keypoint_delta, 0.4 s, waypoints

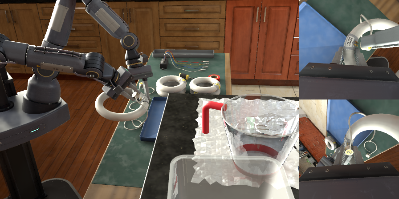R -94 615 1143, 53 74 41, -69 66 -30, 24. L -67 652 1182, 16 89 -44, -91 -5 -42, 33. Camera 824, -3 49 87, 100 6 0

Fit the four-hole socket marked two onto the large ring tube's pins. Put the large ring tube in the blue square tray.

R501502502487515491520484507 L500500500530501514470498486
